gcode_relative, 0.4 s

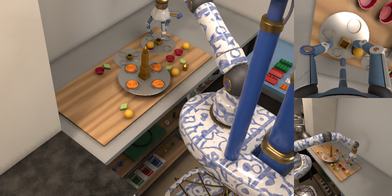R 647 -209 74, 0 1 -100, -4 100 1, 58, tips 0 -37 146, 33 18 147, -33 19 146. Base. Camera -419 944 1188, 50 -51 -71, -69 -72 4

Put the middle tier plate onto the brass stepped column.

G91 G1 X-0.3 Y0.3 Z-12.3 A0.0 B0.0 C0.0 S51.3
M100 (thumb) 0.0 2.5 0.0
M100 (index) -3.9 -1.4 -0.4
M100 (middle) 3.8 -1.9 -0.5
